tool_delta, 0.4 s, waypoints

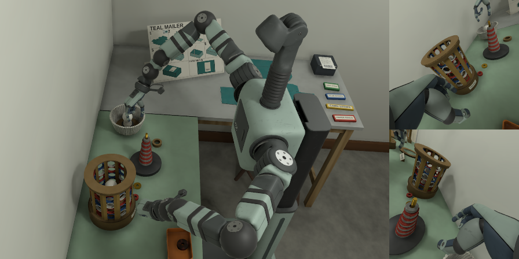R -121 1167 1216, 14 97 -21, -83 -1 -56, 31, tips 13 9 105, 12 69 105, 5 37 62, -8 34 55. L -21 1188 769, 13 96 23, 90 -2 -43, 27, tips 13 -12 104, 13 -66 106, 5 -37 62, -8 -34 55. Base. Camera 1368, 8 70 71, 99 -11 0

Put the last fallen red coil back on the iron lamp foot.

R530554499488505545501t500501500i500499500m500500500r500500500 L500500500500500500501t500500500i500500500m500500499r500500500 B500500500
